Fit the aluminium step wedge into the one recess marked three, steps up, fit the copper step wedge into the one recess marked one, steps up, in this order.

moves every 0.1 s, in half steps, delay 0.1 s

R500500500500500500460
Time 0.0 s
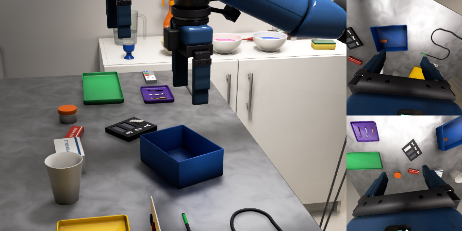C522 R471574558500600500533500405094e543539583 L510585486500600500532500405094e585552496

R504508498500506500460 L500498489
R509520496500512500460 L498496475
R511526495500522500500 L498494453
R511528495500530500460 L497494430
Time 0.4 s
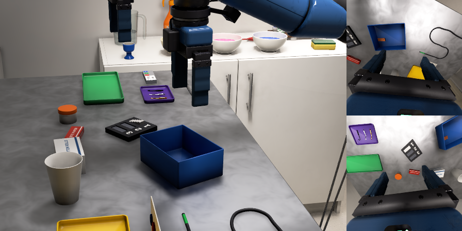C522 R472577558500600500523500403077e544541583 L509585480500600500532500405094e584550494

R511528495500534500460 L496494415
R511530495500536500468 L495492413
R509528496500536500500 L495492420
R510528498500536500500 L497492434
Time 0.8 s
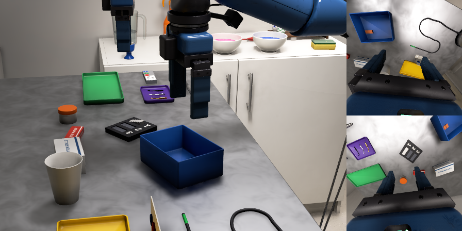C522 R474584557500600500496500400040e547545583 L508584462500600500532500405094e582545485

R512528497500536500500 L497494451
R512528497500536500500 L500494468
R512528497500536500500 L501496482
R511528495500536500500
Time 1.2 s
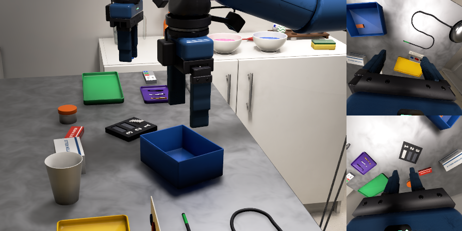C522 R477591556501600500468500405030e550548583 L508583454500600500532500405094e581543480

R511528495501536502500
R511528495500534500500 L500500500
R511528495500534500500
R509528496498536501500
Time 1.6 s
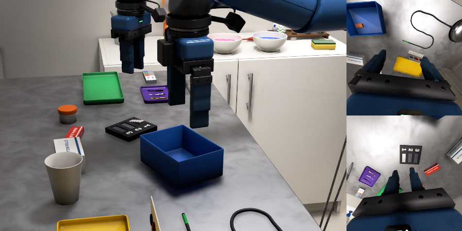C522 R479597555500600500444501417030e553550583 L508583454500600500532500405094e581542480

R510528498498530501500
R510524498500518500500
R507516497500508500500
hold
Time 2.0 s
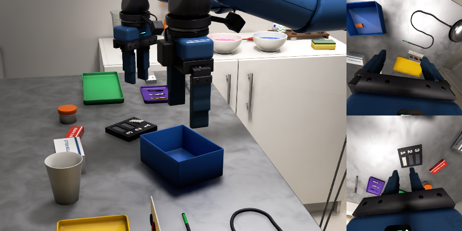C522 R481602554500600500431500428030e555552584 L508583454500600500532500405094e581542480

hold
hold
R501504502 L500504500
R501516502e500518500 L500516500e500518500
R500534500e500536500 L501534502e500536500
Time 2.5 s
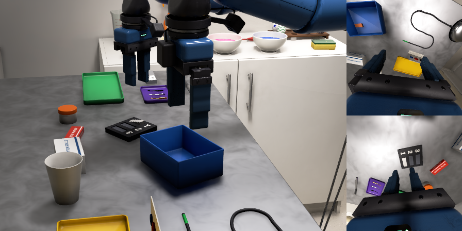C522 R481604554500600500431500427030e555554584 L508584454500600500532500405094e581544480

R500546500e500544500 L500546500e500544500
R500552500e502542499 L499552498e503544501
R500546500e502540499 L500546500e503542501
R500538500e500540500 L503538501e500540500
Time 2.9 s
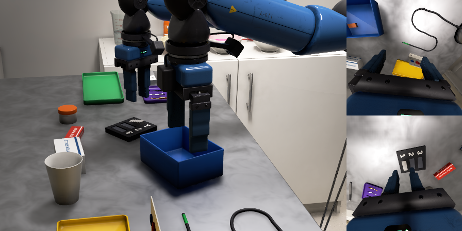C522 R481615554500600500431500427030e555563584 L508596454500600500532500405094e581554480

R500536500e500540500 L503536501e500540500
R503534501e500540500 L500534500e500540500
R503522501e500536500 L500522500e497534499
R500508500
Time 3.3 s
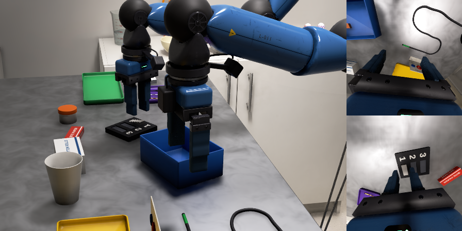C522 R481622554500600500431500427030e555572584 L508603454500600500532500405094e581562480

L500500500
hold
hold
hold
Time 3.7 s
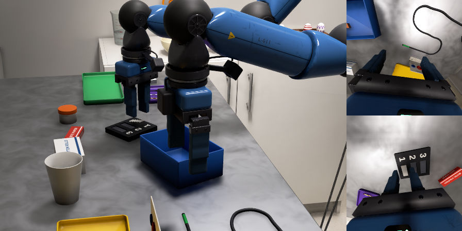C522 R481622554500600500431500427030e555572584 L508603454500600500532500405094e581562480

R502510499
R502518499
R500520500
R500518500
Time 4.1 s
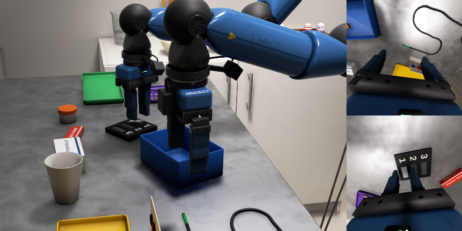C522 R481625554500600500431500427030e555573584 L508603454500600500532500405094e581562480

R500512500
R502508499
hold
R500502500
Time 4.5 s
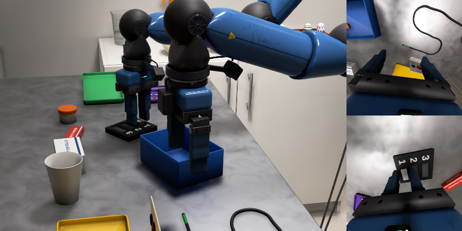C522 R481628554500600500431500427030e555573584 L508603454500600500532500405094e581562480

R500500500501500502470
hold
hold
hold
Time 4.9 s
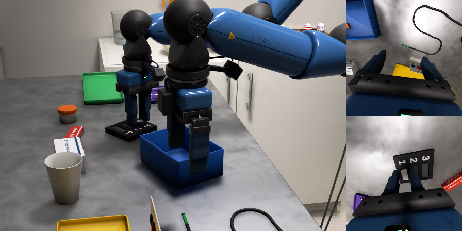C522 R481628554500600500431500427030e555573584 L508603454500600500532500405094e581562480

hold
hold
hold
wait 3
R499486498
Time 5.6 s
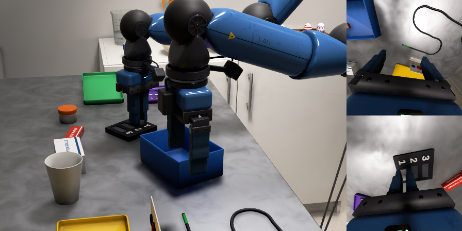C522 R481628554500600500431500427014e555573584 L508603454500600500532500405094e581562480

R496476495
R481478480496500502500
R466486464493500505500
R462492459494500507500
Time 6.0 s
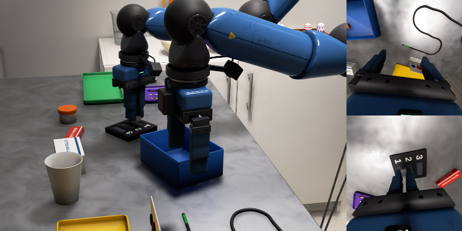C522 R477623550498600498431497427014e552569582 L508603454500600500532500405094e581562480

R466498464496500506500
R478506477497500503500
R489512489
R498508496498500501500
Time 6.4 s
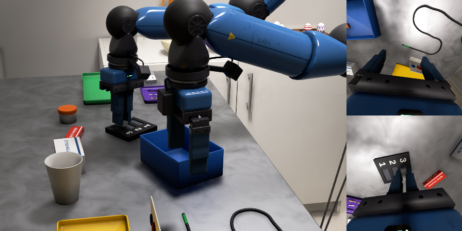C522 R472625544496600496431494428014e547563579 L508603454500600500532500405094e581562480

hold
hold
hold
R498504501
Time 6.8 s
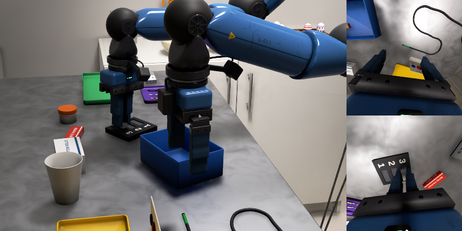C522 R472625544495600495431493428014e548563579 L508603454500600500532500405094e581562480

R498506501
R500506500
R500508500
R500508500
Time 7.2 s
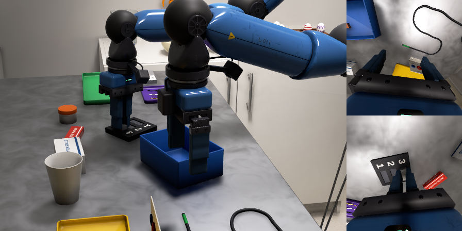C522 R471627544496600495431493428014e547562579 L508603454500600500532500405094e581562480

R500504500
hold
hold
R503500501500500500516
hold
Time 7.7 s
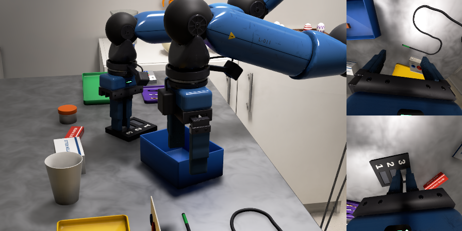C522 R471628544495600495431493428014e547562579 L508603454500600500532500405094e581562480

R500500500
hold
hold
hold
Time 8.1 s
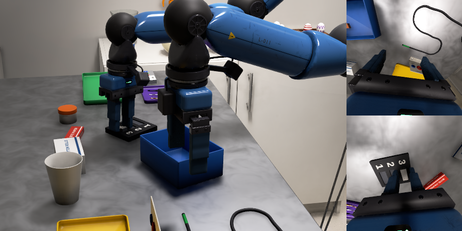C522 R471628544496600495431493428030e547562578 L508603454500600500532500405094e581562480

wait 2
R502484499
R503466497
R517452482502504499500
R531446464502508499500
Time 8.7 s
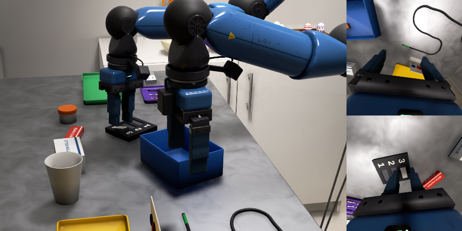C522 R473621542495600496430494429030e548563578 L508603454500600500532500405094e581562480

R545452445503512497500
R555464432503514497500
R560472426503514497500
R562478423503514497500
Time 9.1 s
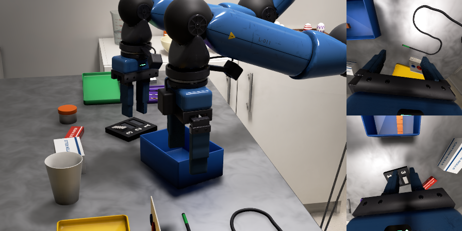C522 R482613530496600498424496435030e552564573 L508603454500600500532500405094e581562480

R562484423503514497500
R559496426502514495500
R546516438500512496500
R529536456501510497500
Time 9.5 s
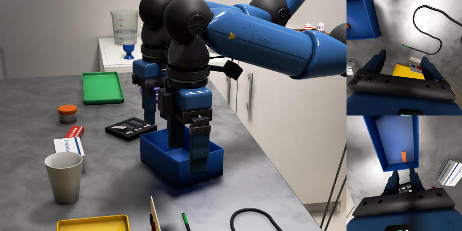C522 R496612512499600500417500444030e558563562 L508603454500600500532500405094e581562480

R512548478
R500550494
R498540501
R498526501
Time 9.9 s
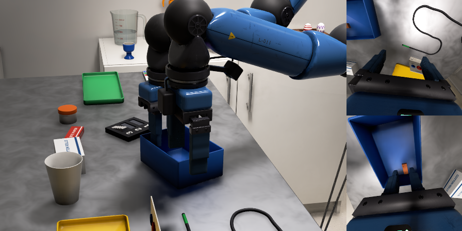C522 R497622509500600501416501446030e558562560 L508603454500600500532500405094e581562480

R498514501
hold
hold
R500508500
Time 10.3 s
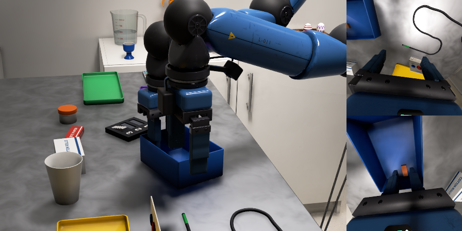C522 R497624509500600500416500446030e558562560 L508603454500600500532500405094e581562480

R500516500498502501500
R500518500
R502518499
R502514499
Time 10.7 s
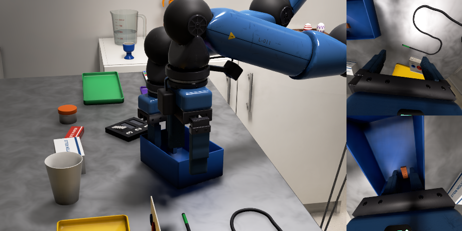C522 R497628509500600500415500447030e558562561 L508603454500600500532500405094e581562480

R500508500
hold
hold
R500498500500500500470
hold
